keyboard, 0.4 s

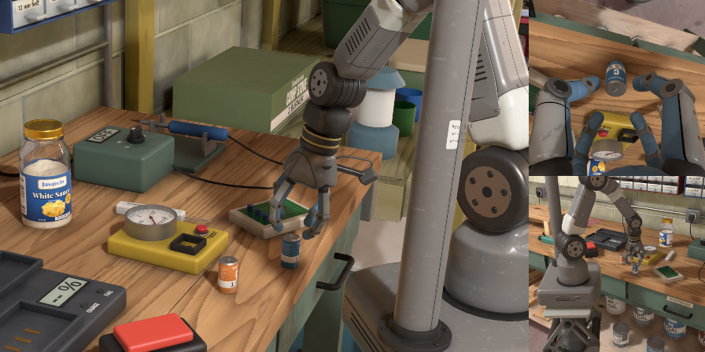R 80 563 1244, -21 98 1, -75 -15 -65, 49, tips 0 -32 123, 31 0 123, 0 31 123, -31 0 123. Camera 640, 2 37 93, 100 -6 0

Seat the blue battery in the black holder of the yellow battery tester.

> a2 f30 w2 x10 thumb 0 6 0 index -6 0 0 middle 0 -6 0 ring 6 0 0
